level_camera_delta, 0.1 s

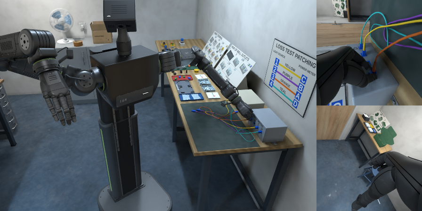R -262 354 557, 0 100 0, 57 0 -82, 81, tips 13 -10 103, 18 89 104, 3 90 105, -11 90 102, -24 88 86. L 529 782 1138, 70 72 5, -8 1 100, 0, tips 14 -33 104, 14 -50 106, 6 -38 53, -9 -36 47, -18 -35 43. Base. Camera 836, -1 52 86, 100 1 0

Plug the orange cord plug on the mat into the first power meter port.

R502500501500500500500 L496502501500499500500t502471483i506533481m500500499r500500499l500500500 B500500500
